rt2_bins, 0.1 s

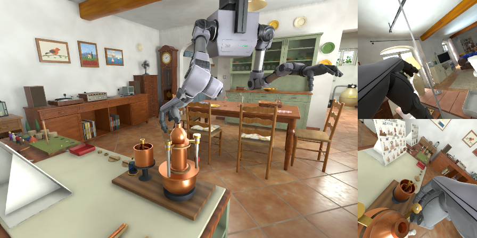R 495 -520 261, 1 0 -100, -75 -66 0, 21, tips 13 29 124, 22 64 126, 5 65 126, -12 43 56, -28 40 51. L 456 249 426, 66 -26 -71, -75 -13 -65, 96, tips 15 12 123, 26 -105 124, 5 -106 125, -16 -106 122, -40 -102 103. Base. Camera 1130 -641 467, -94 23 -25, 24 97 -1

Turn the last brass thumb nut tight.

0 128 128 128 128 126 161 197 128 128 128 128 129 128 128 128 128 128 128 128 128 128 128 128 128 128 128 128 128 0 128 128 128 128 128 128 128 128 128 128 128 128 128 128 128 128 128 128
